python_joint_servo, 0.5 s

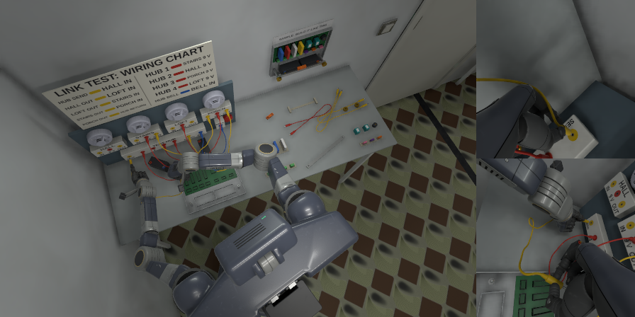R joints 7 68 -74 71 57 -71 15, 536 63 162, -13 -12 -98, 70 69 -18, 0, tips 18 35 106, 19 55 108, 7 45 63, -10 43 56, -22 42 51. L joints 26 54 -77 44 16 -28 -149, 764 239 82, 99 -15 -4, 0 -26 97, 0, tips 15 -37 124, 17 -53 126, 6 -45 64, -10 -42 57, -22 -42 52. Torso joints 691. Base. Camera 38 51 1474, 31 -18 -93, -57 -82 -3
right.servo_j([0.128, 1.180, -1.286, 1.239, 0.988, -1.237, 0.256])
right.gripper.move(0.000)
right.move_thumb(0.018, 0.035, 0.106)
right.move_index(0.019, 0.055, 0.108)
right.move_middle(0.007, 0.045, 0.063)
right.move_ring(-0.010, 0.043, 0.056)
right.move_little(-0.022, 0.042, 0.051)
left.servo_j([0.460, 0.936, -1.349, 0.765, 0.284, -0.482, -2.607])
left.gripper.move(0.000)
left.move_thumb(0.015, -0.037, 0.124)
left.move_index(0.017, -0.053, 0.126)
left.move_middle(0.006, -0.045, 0.064)
left.move_ring(-0.010, -0.042, 0.057)
left.move_little(-0.022, -0.042, 0.052)
torso.move(0.691)
base.move(0.000, 0.000, 0.000)

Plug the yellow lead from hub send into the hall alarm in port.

right.servo_j([0.128, 1.180, -1.285, 1.238, 0.989, -1.237, 0.255])
right.move_thumb(0.019, 0.046, 0.101)
right.move_index(0.022, 0.042, 0.098)
right.move_ring(-0.011, 0.043, 0.055)
right.move_little(-0.021, 0.041, 0.052)
left.servo_j([0.411, 0.961, -1.342, 0.693, 0.321, -0.455, -2.617])
left.move_thumb(0.016, -0.046, 0.122)
left.move_index(0.018, -0.044, 0.123)
left.move_middle(0.006, -0.045, 0.063)
left.move_ring(-0.010, -0.041, 0.057)
left.move_little(-0.021, -0.041, 0.052)
